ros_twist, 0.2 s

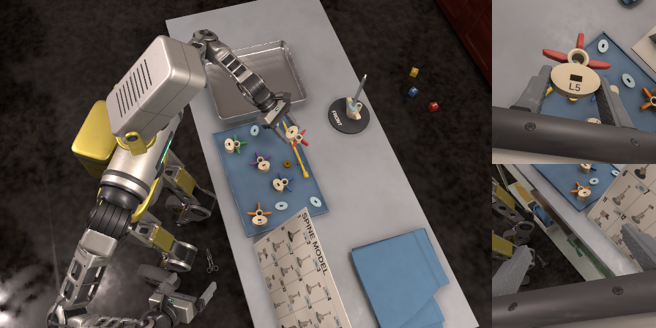R 283 -286 262, 18 78 -60, 95 3 32, 110. L 412 275 191, 70 -23 -67, -30 -95 0, 53. Base. Camera 472 -455 1477, -12 41 -91, 95 30 1

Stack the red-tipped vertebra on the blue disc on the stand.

right_twist: {linear: {x: 0.000, y: 0.000, z: 0.000}, angular: {x: 0.00, y: 0.00, z: 0.00}}
right_gripper: {position: 0.110}
left_twist: {linear: {x: 0.105, y: 0.165, z: 0.140}, angular: {x: -0.01, y: 0.02, z: 0.53}}
left_gripper: {position: 0.043}
cmd_vel: {linear: {x: 0.000, y: 0.000}, angular: {z: 0.00}}
